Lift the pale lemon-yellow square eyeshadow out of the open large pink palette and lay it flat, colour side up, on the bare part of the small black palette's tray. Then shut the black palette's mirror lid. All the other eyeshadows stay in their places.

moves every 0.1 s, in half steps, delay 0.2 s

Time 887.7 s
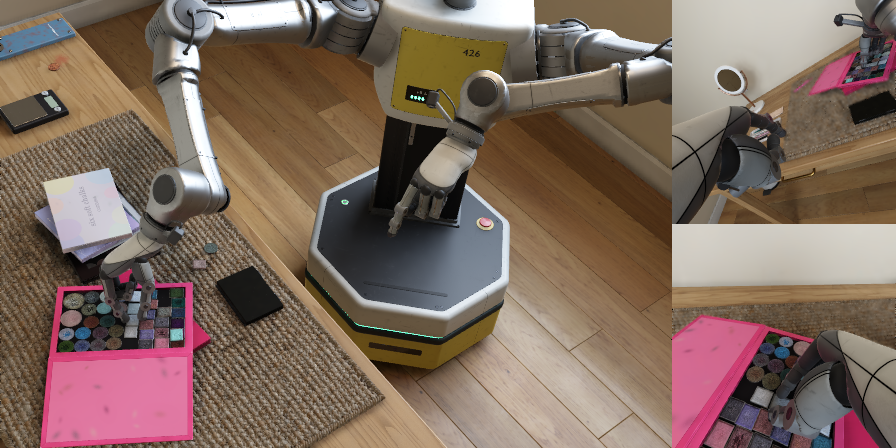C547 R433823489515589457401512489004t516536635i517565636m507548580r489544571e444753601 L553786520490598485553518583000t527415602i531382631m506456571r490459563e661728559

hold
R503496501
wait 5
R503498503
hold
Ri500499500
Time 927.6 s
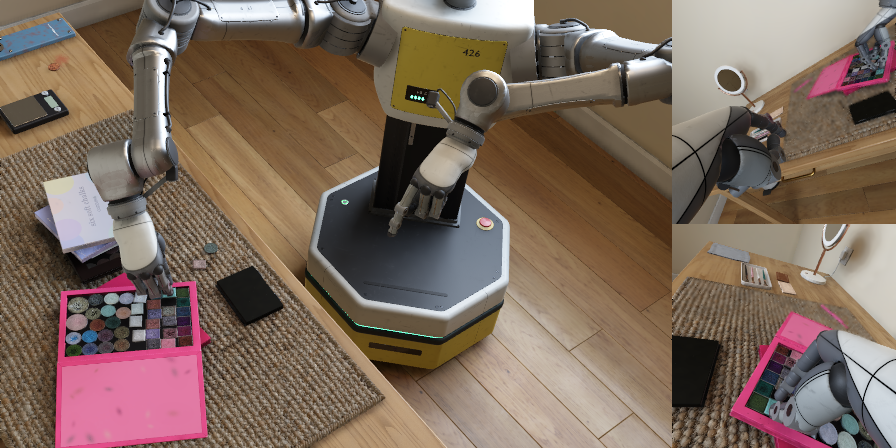C547 R447821504527596506516502401000t517540634i518560636m507547581r489544572e437757611 L553786520490598485553518583000t527415602i531382631m506456571r490459563e661728559

R503500501
hold
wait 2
R502498504
hold
hold
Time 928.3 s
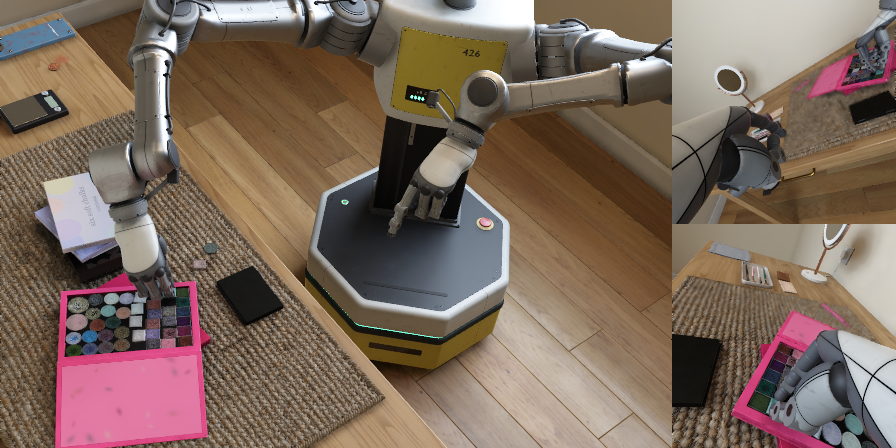C547 R447822504527596506516502401000t517540634i518560636m507547581r489544572e437757611 L553786520490598485553518583000t527415602i531382631m506456571r490459563e661728559

R503498501
hold
R503500501
hold
hold
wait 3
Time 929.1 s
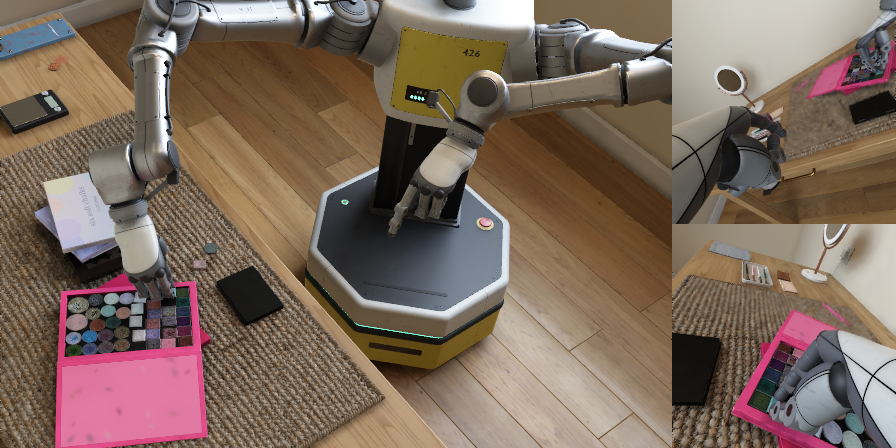C547 R447823504527596506516502401000t517540634i518560636m507547581r489544572e437758611 L553786520490598485553518583000t527415602i531382631m506456571r490459563e661728559

R502498504
hold
R503500501
hold
hold
Ri499501500
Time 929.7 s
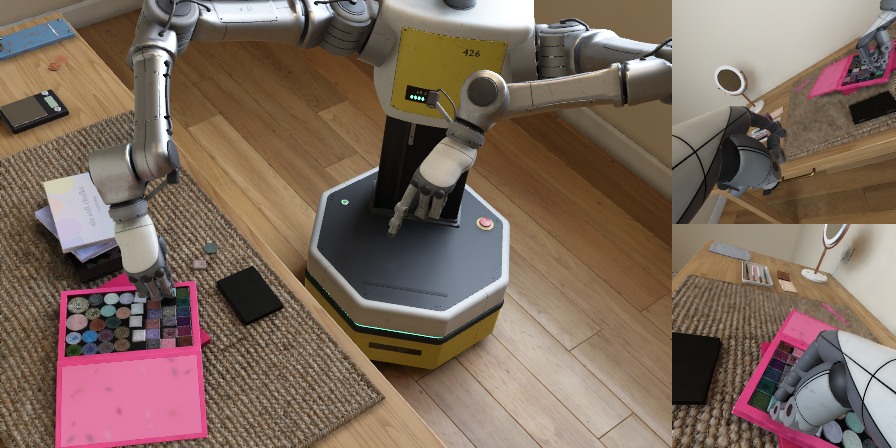C547 R447823504527596506516502401000t517540634i518560636m507547581r489544572e437758611 L553786520490598485553518583000t527415602i531382631m506456571r490459563e661728559

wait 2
R501496502
R501494502
R503492501i499501500
R503488501i500501500
R496484502e506492489
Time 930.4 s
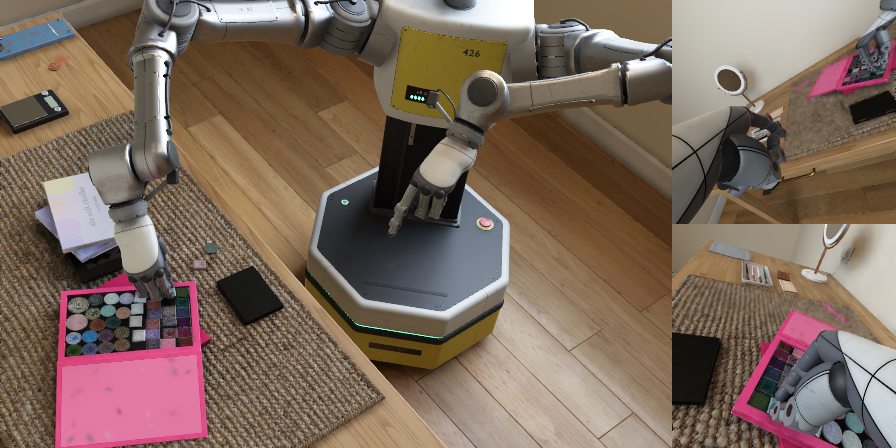C547 R447823504527596506516502401000t517540634i517561636m507547581r489544572e437758611 L553786520490598485553518583000t527415602i531382631m506456571r490459563e661728559

R487484499i500499500e508494488
R480486498i500499500e505506485
R477490497
R484492498
hold
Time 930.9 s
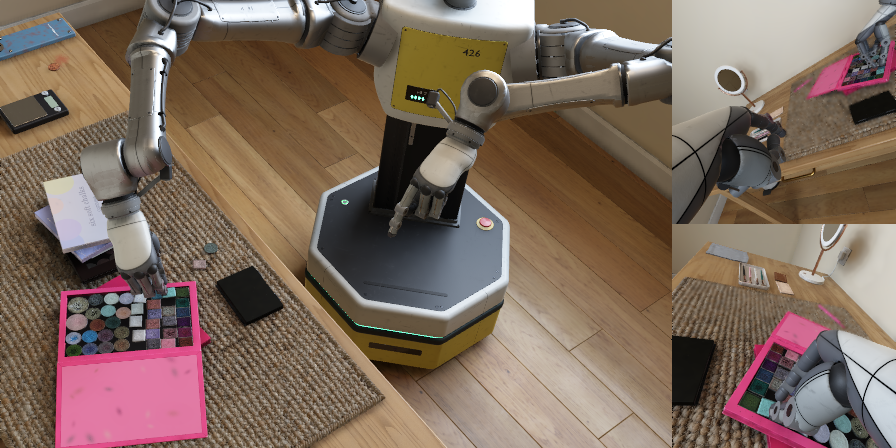C547 R443820503527596506516502401000t517540634i517560636m507547581r489544572e438757610 L553786520490598485553518583000t527415602i531382631m506456571r490459563e661728559

hold
hold
R510500504500492500500
R519502505500486500500
R524506505500486500500
R522508506500488500500
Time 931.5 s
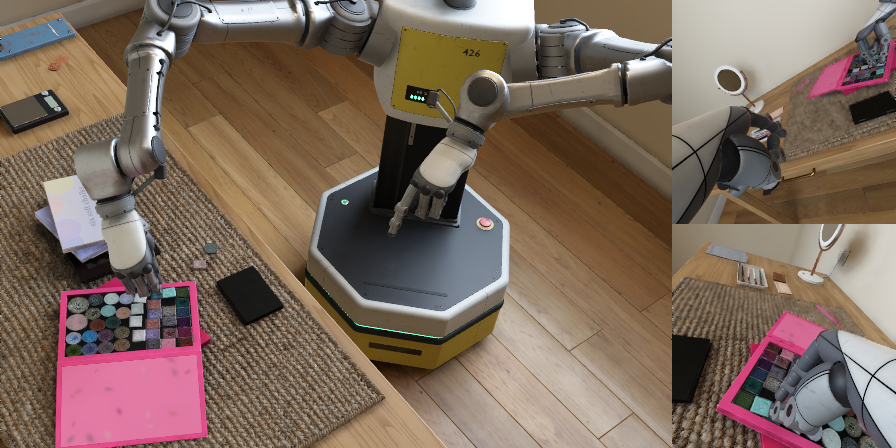C547 R443820503527596507520502402000t517540634i517560636m507547581r489544572e438758609 L553786520490598485553518583000t527415602i531382631m506456571r490459563e661728559

R515506505
R508504503
hold
R503500501
R503500501
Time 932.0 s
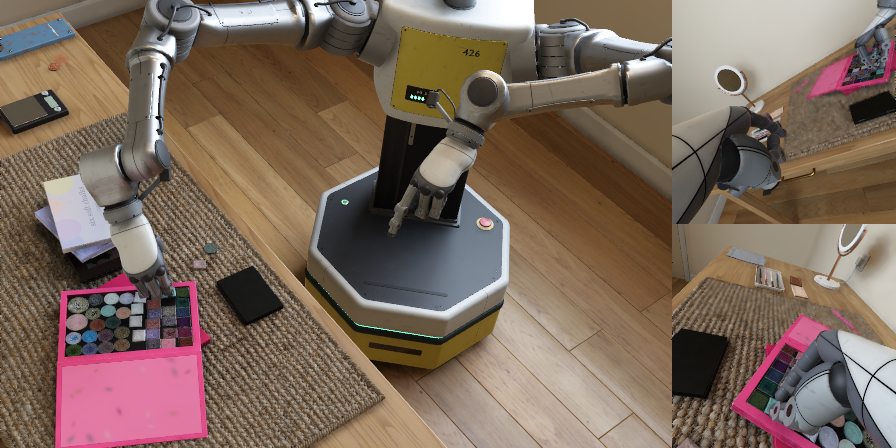C547 R446822504526596509527502404000t517540634i517560636m507547581r489544572e438759609 L553786520490598485553518583000t527415602i531382631m506456571r490459563e661728559

hold
hold
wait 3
R502498504
hold
hold
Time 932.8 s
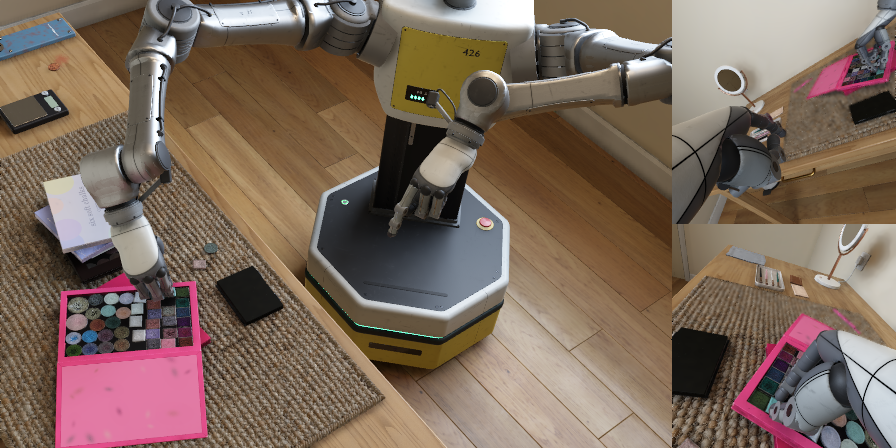C547 R446822504526596509527502404000t517540634i517560636m507547581r489544572e438759609 L553786520490598485553518583000t527415602i531382631m506456571r490459563e661728559

R503498501
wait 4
R503498501
hold
R503500501
hold
hold
Rt500501500i500498500
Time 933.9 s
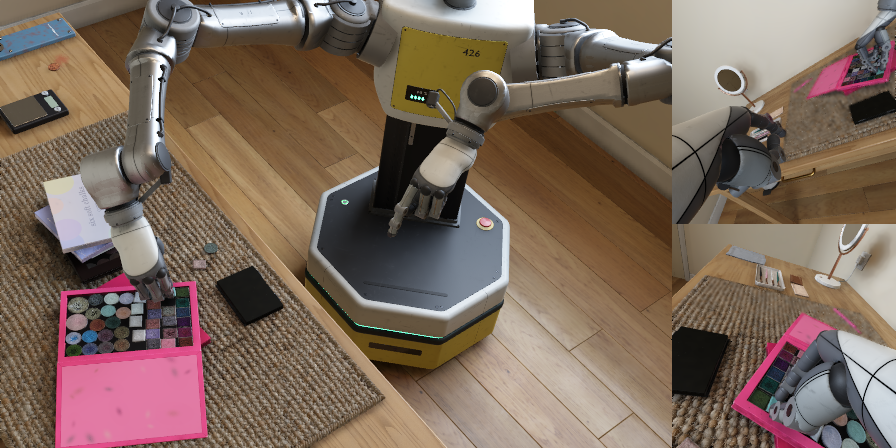C547 R446823504526596509527502404000t517540634i517560636m507547581r489544572e438760608 L553786520490598485553518583000t527415602i531382631m506456571r490459563e661728559

Rt501505500i501495500
hold
Rt500502499i500498499
Ri500498499m500500498r500500498
Ri500498499
R502496504m500500497r500500498
R502494504r500500498
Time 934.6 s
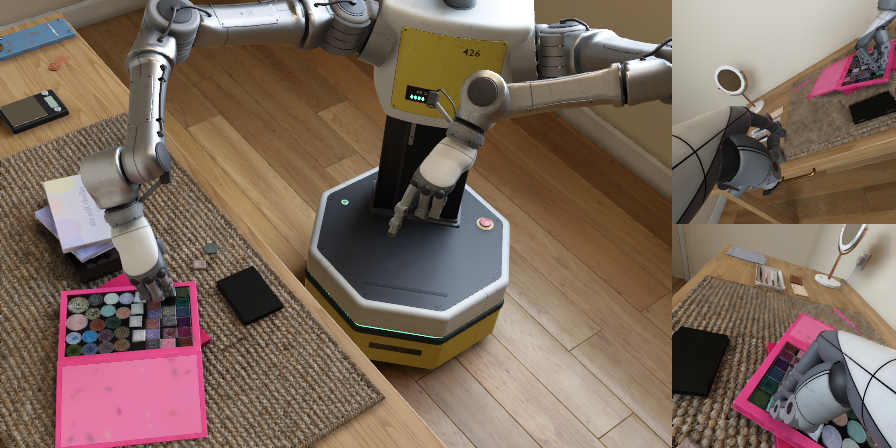C547 R446823504526596509527502404000t517540635i518556636m507547579r489544571e438760608 L553786520490598485553518583000t527415602i531382631m506456571r490459563e661728559

hold
R503494501
R503492501
R503488501
R502486504
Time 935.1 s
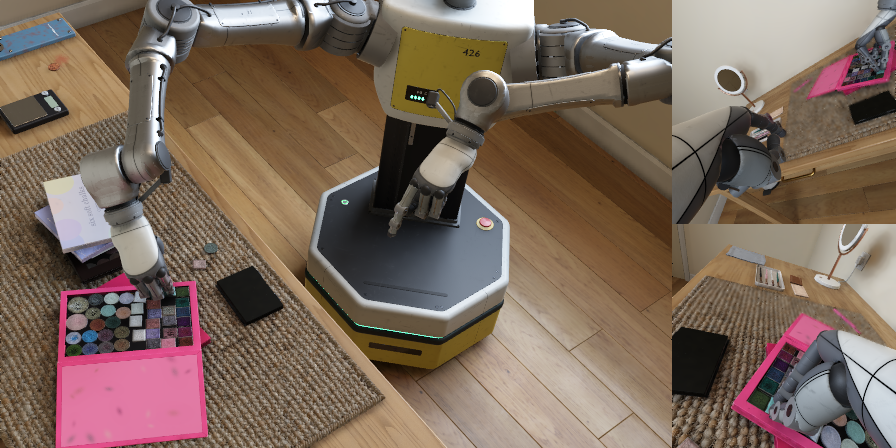C547 R446822504526596509527502404000t517539635i518555635m507547577r489544568e438759609 L553786520490598485553518583000t527415602i531382631m506456571r490459563e661728559

R502484504
R503482501
hold
hold
hold
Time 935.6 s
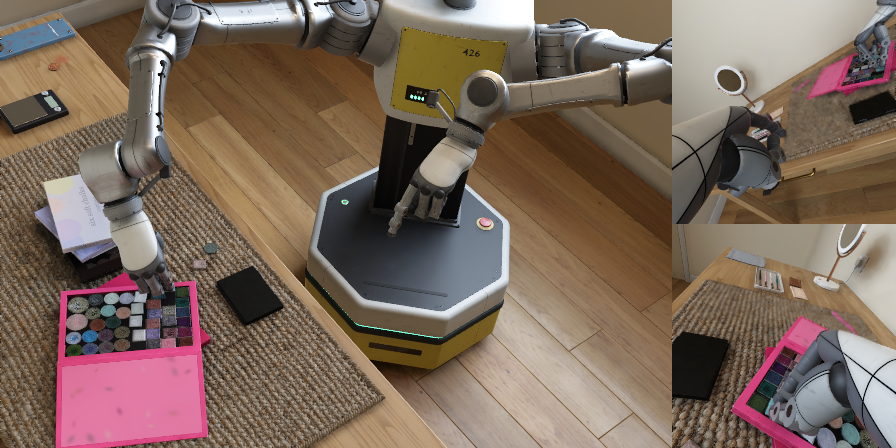C547 R446819504526596509527502404000t517539635i518555635m507547577r489544568e438758609 L553786520490598485553518583000t527415602i531382631m506456571r490459563e661728559

R503494514
R508494529
R510498546500504500500e486484540
R514504555500506500500
R515512552500506500500
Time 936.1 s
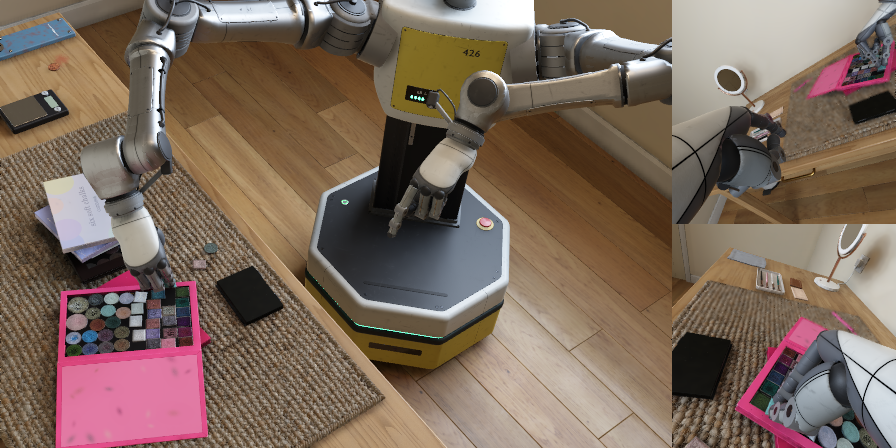C547 R447819508526596509526502404000t517539635i518555635m507547577r489544568e436756615 L553786520490598485553518583000t527415602i531382631m506456571r490459563e661728559

R512522545500506500500
R509526533
R507526521
R505518511
R504512505
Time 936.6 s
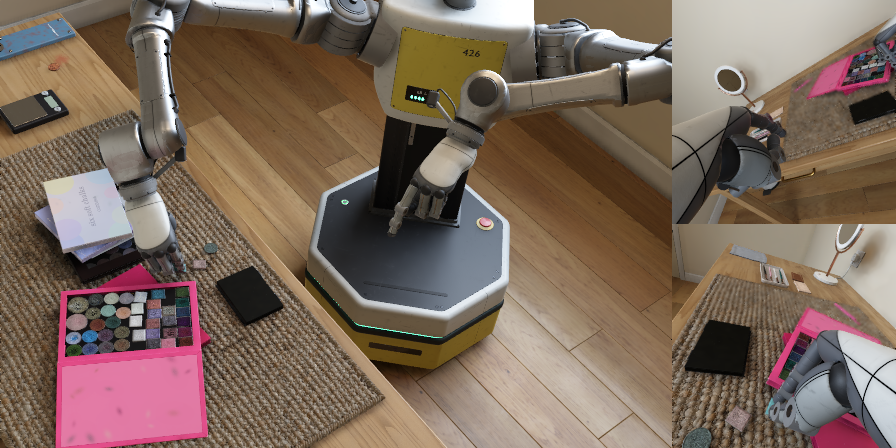C547 R450824519526596508522502402000t517539635i518555635m507547577r489544568e432755625 L553786520490598485553518583000t527415602i531382631m506456571r490459563e661728559

R503506501500502500500
R503502501
R503500501
hold
R501498502
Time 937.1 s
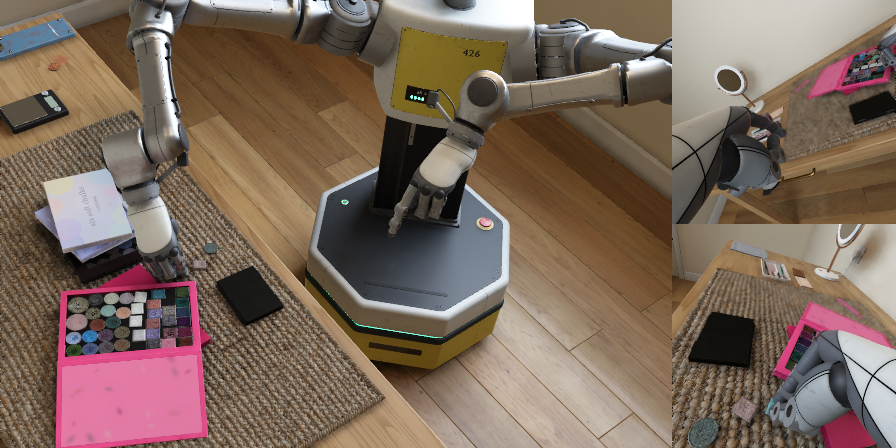C547 R450827520527596508521502402000t517539635i518555635m507547577r489544568e432756625 L553786520490598485553518583000t527415602i531382631m506456571r490459563e661728559

hold
hold
hold
R503498501i500502500
Rt500501499i499505500m500500501r500500501
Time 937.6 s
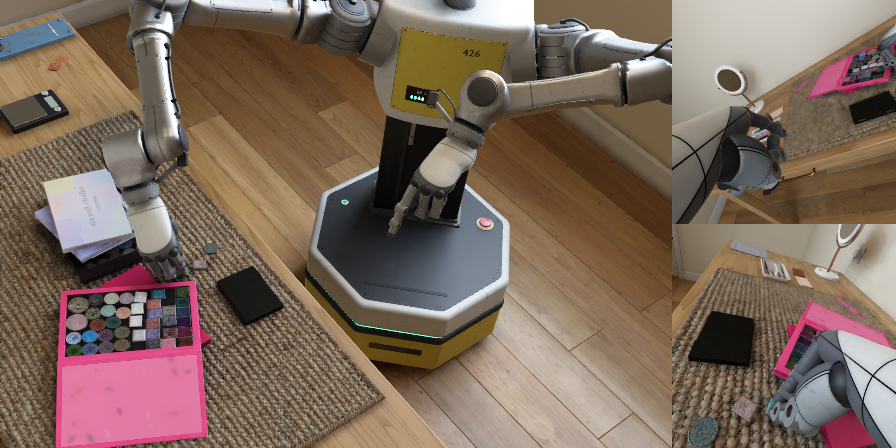C547 R450827520527596508521502402000t517539635i518555635m507547577r489544568e432756625 L553786520490598485553518583000t527415602i531382631m506456571r490459563e661728559

Rt500498500i499512502m500500503r500500503
Rt500497500i499510500
Ri499509500
hold
hold
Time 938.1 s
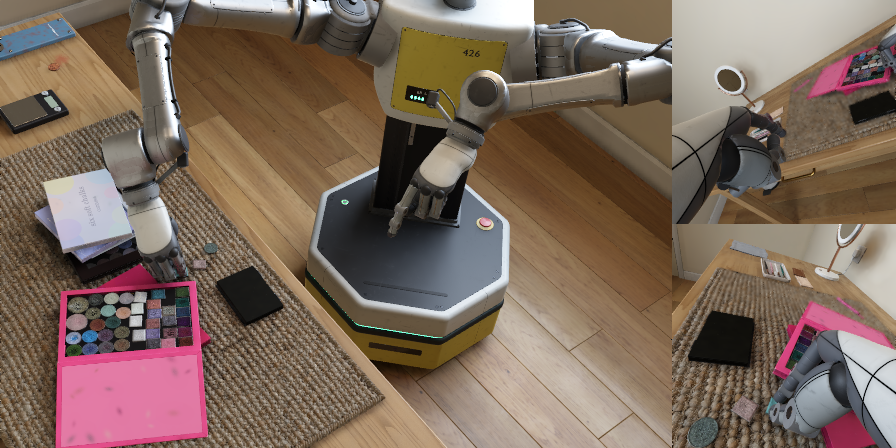C547 R450827520527596508521502402001t516537634i517562637m507547580r489544571e432756625 L553786520490598485553518583000t527415602i531382631m506456571r490459563e661728559

hold
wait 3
R503494501
R503488501
R501480502
R502470504
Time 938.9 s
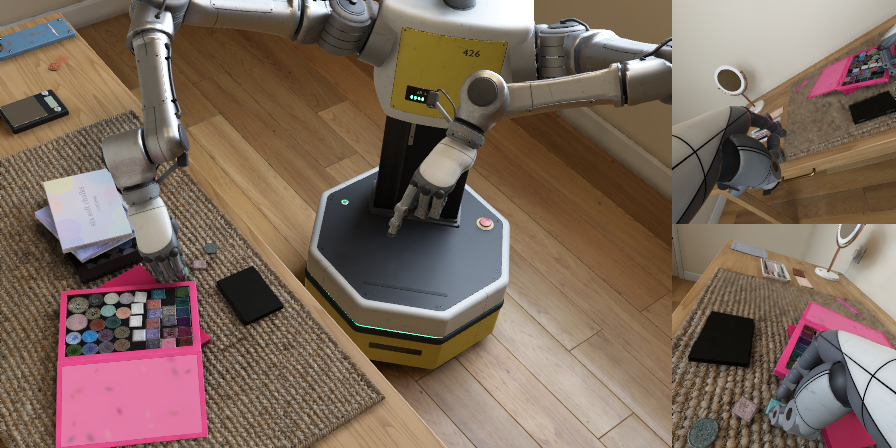C547 R450827520527596508521502402003t516536634i517565636m507547580r489544571e432756625 L553786520490598485553518583000t527415602i531382631m506456571r490459563e661728559

R503456501e506482498
R503458501e506484498
R503476501
hold
hold
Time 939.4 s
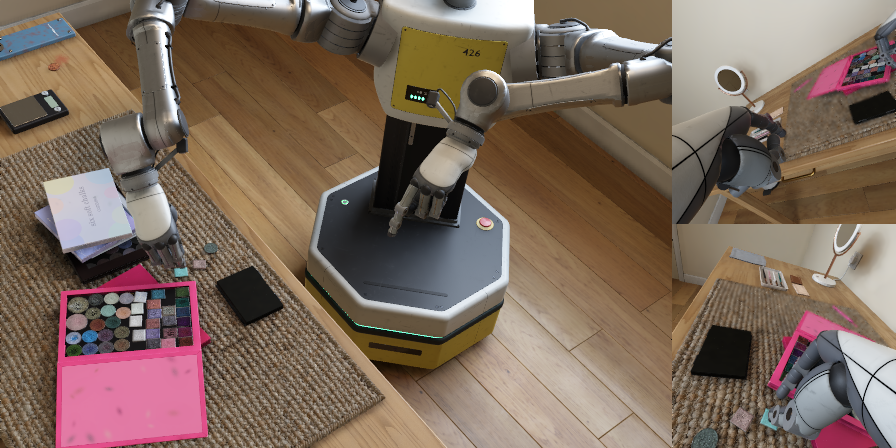C547 R450819520526596507521502402003t516536634i517565636m507547580r489544571e432753626 L553786520490598485553518583000t527415602i531382631m506456571r490459563e661728559

hold
R486492486506500498500
R466486471510502494500
R451482453515504489500
R443480446517506489500
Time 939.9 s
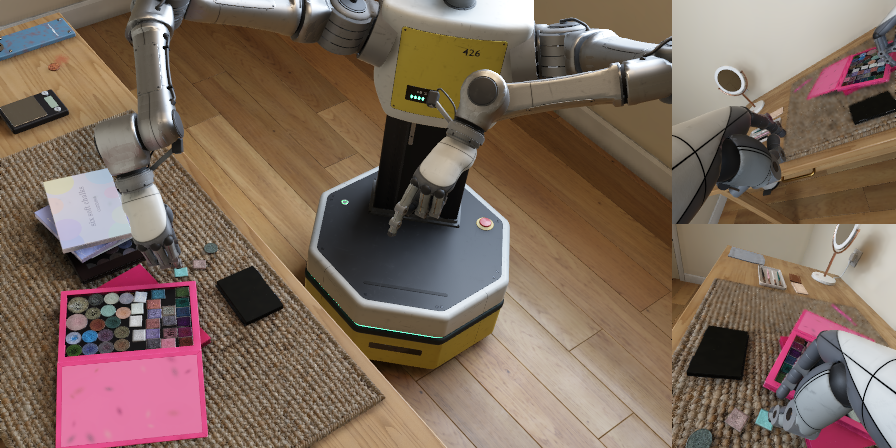C547 R446818517529595511520505402003t516536634i517565636m507547580r489544571e434754621 L553786520490598485553518583000t527415602i531382631m506456571r490459563e661728559

R448484452516504491500
R455486460513504495500
R458486466511504495500e561544391
R462484466507502497500e589552375
R477498481506502498500e594546386
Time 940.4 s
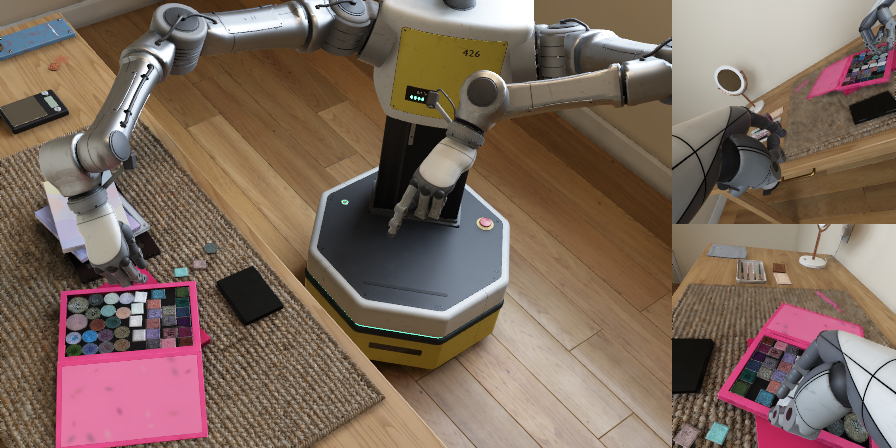C547 R433813504538590522517516403003t516536634i517565636m507547580r489544571e445762596 L553786520490598485553518583000t527415602i531382631m506456571r490459563e661728559

R496510500e555532434
R501506508503500501500e519522479
hold
hold
hold
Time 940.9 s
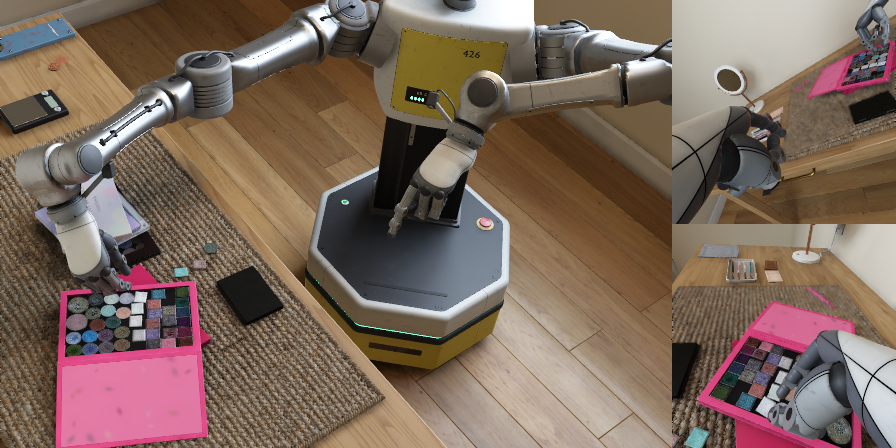C547 R429814502540589524517518403003t516536634i517565636m507547580r489544571e457769582 L553786520490598485553518583000t527415602i531382631m506456571r490459563e661728559

hold
hold
hold
hold
R503496503498510501500e451506544
R506496504500520500500
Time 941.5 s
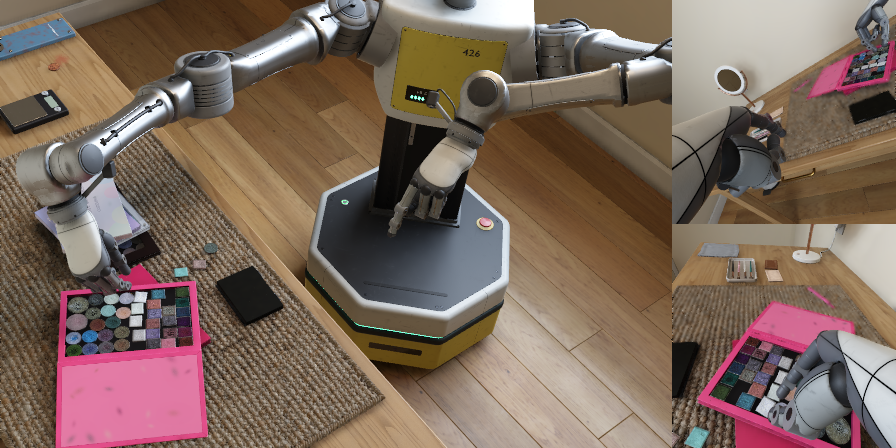C547 R429814502539589524517519403003t516536634i517565636m507547580r489544571e457769581 L553786520490598485553518583000t527415602i531382631m506456571r490459563e661728559

R505500511500528500500
R506498504499534498500
R507498501499538498500
R507496501497538499500
R505496502497538499500
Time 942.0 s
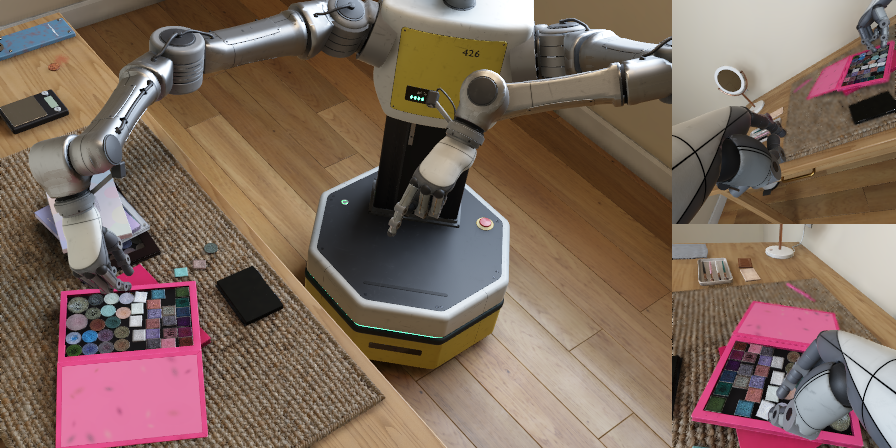C547 R430814501544589514492520402003t516536634i517565636m507547580r489544571e440768601 L553786520490598485553518583000t527415602i531382631m506456571r490459563e661728559

R505498502500538500500
R505498502500538500500
R507498501498536501500
R507498501497536499500
R507498501499536498500
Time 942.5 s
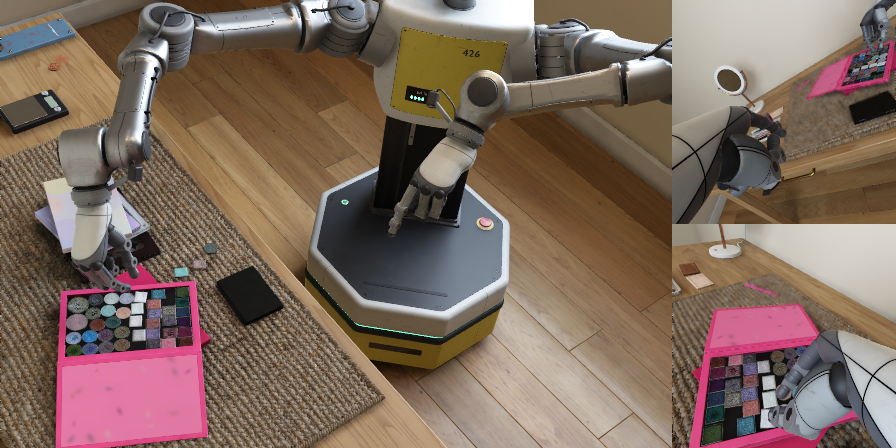C547 R431814500546589498459519411003t516536634i517565636m507547580r489544571e435765612 L553786520490598485553518583000t527415602i531382631m506456571r490459563e661728559

R505498502499536498500
R507498501500538500500
R506500500500538500500
R506500500500536500500
R508502499500536500500
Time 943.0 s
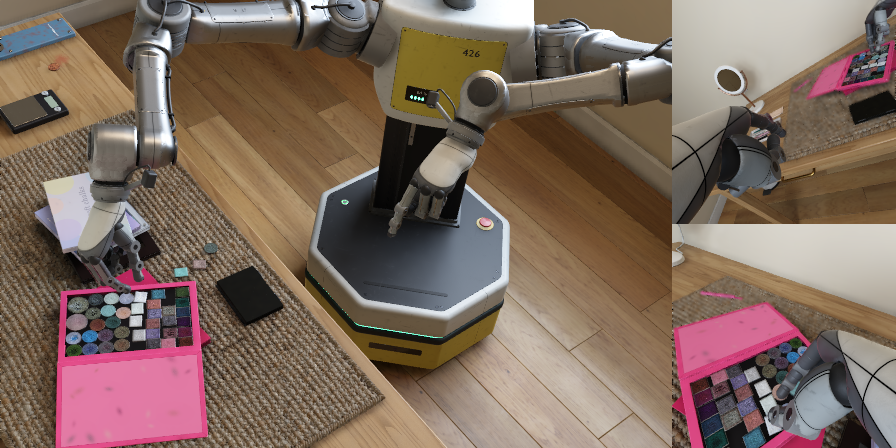C547 R432814500543588482431519430003t516536634i517565636m507547580r489544571e433763617 L553786520490598485553518583000t527415602i531382631m506456571r490459563e661728559

R509504501500536500500
R509504501500536500500
R508504499500538500500e507498484
R508504499500538500500e509498479
R508504499498536501500e509500479
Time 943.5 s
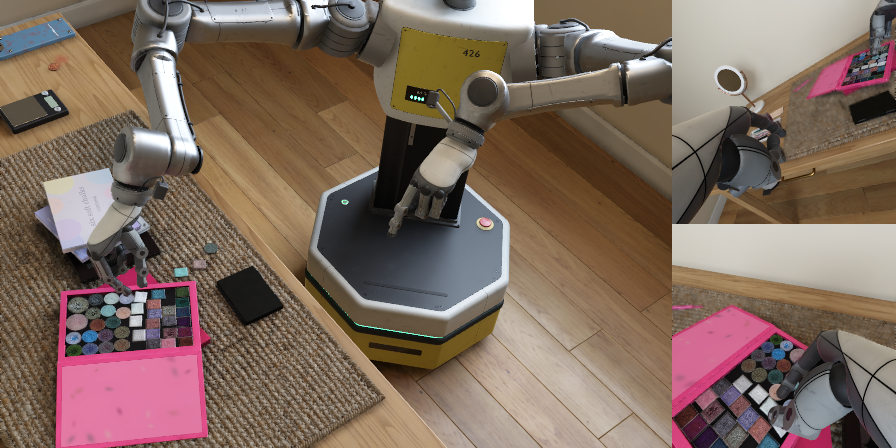C547 R433816499535588469412520457003t516536634i517565636m507547580r489544571e433762616 L553786520490598485553518583000t527415602i531382631m506456571r490459563e661728559

R508506499500536500500
R508506499500534500500
R508506499500530500500
R506506500500522500500
R504510500
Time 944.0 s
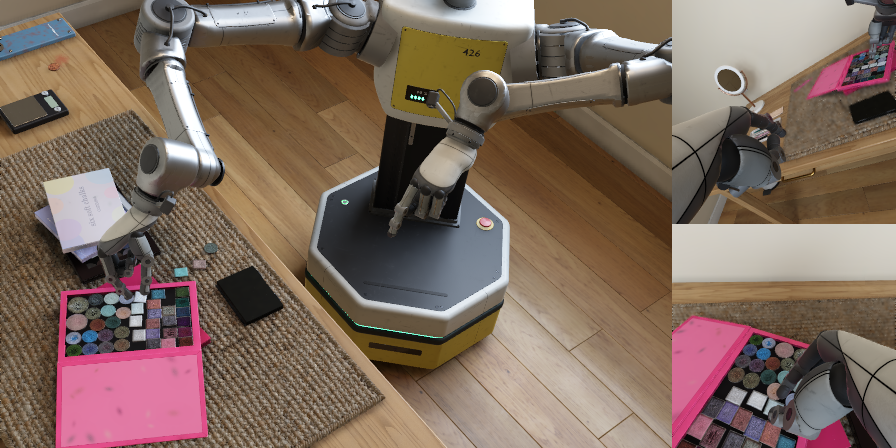C547 R434818498523588459403519487003t516536634i517565636m507547580r489544571e435763612 L553786520490598485553518583000t527415602i531382631m506456571r490459563e661728559

R503514501
R503510501
R503502501500500500500
hold
hold
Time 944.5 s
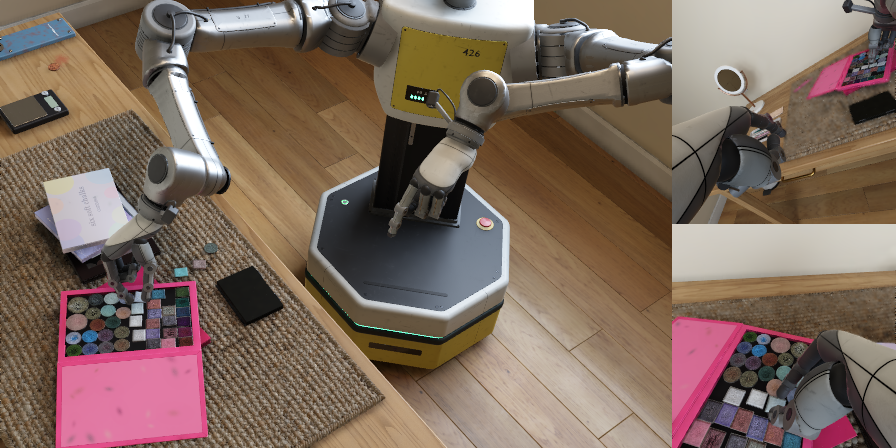C547 R434821497521588458402520492003t516536634i517565636m507547580r489544571e436764610 L553786520490598485553518583000t527415602i531382631m506456571r490459563e661728559

R503498501
hold
R501500502
R501500502
hold
R502500499
hold
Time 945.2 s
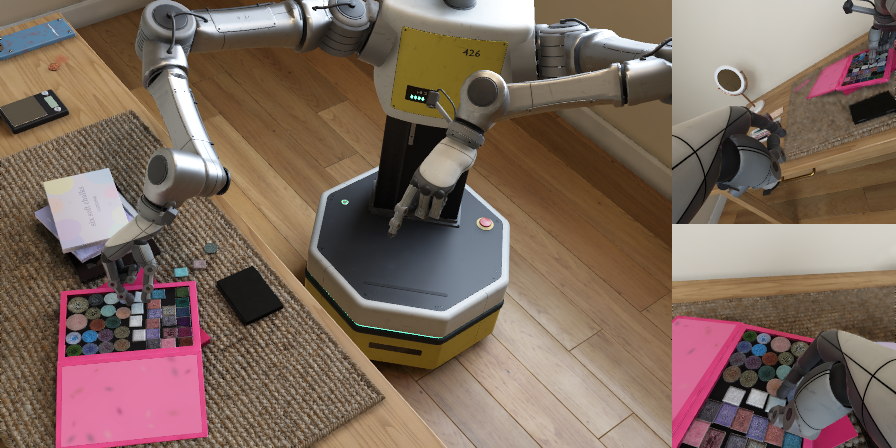C547 R434821497521588458402520492003t516536634i517565636m507547580r489544571e436764610 L553786520490598485553518583000t527415602i531382631m506456571r490459563e661728559

R503500501
hold
R501498502
R501500502
R503500501
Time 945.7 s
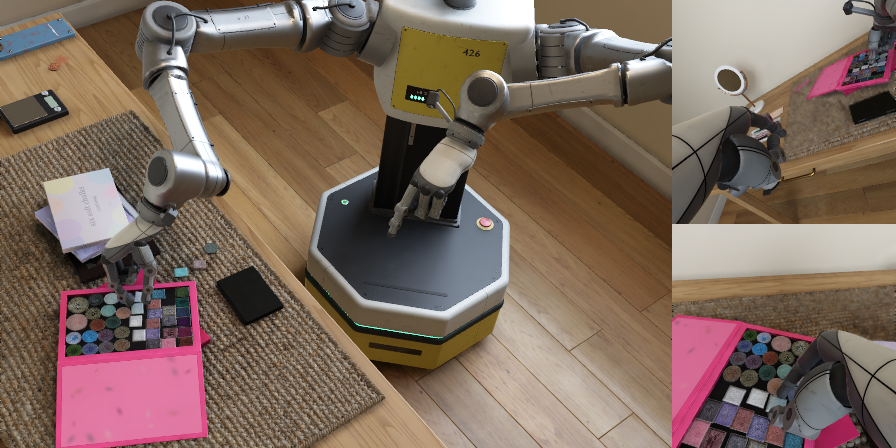C547 R434822497521588458402520492003t516536634i517565636m507547580r489544571e436765610 L553786520490598485553518583000t527415602i531382631m506456571r490459563e661728559

R502500499
hold
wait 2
R503498503
hold
R501500502
